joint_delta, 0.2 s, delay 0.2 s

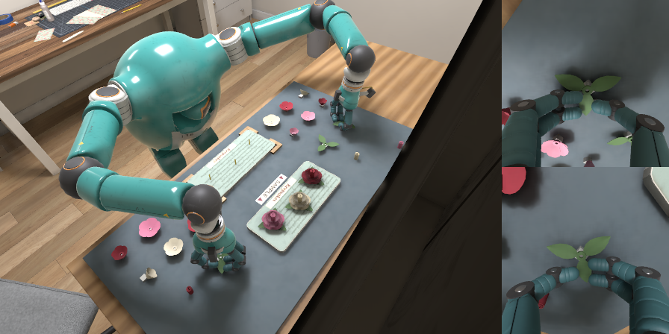R joints 122 63 -76 70 93 -94 -17, 655 -261 18, 8 -5 -100, 62 78 1, 11, tips 0 -17 130, 12 11 131, -12 11 131. L joints 126 85 -87 94 -69 90 3, 532 316 17, -7 -8 -99, 84 -54 -2, 11, tips 0 17 130, 12 -11 131, -12 -12 131. Torso joints 319. Base. Camera 947 -353 715, -52 37 -77, 65 76 -7

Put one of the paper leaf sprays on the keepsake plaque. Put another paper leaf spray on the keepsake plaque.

R500500500500500500500495t500502500i500497499m500498500 L500500500500500500500497t500499499i500501499m500501499 B500500500
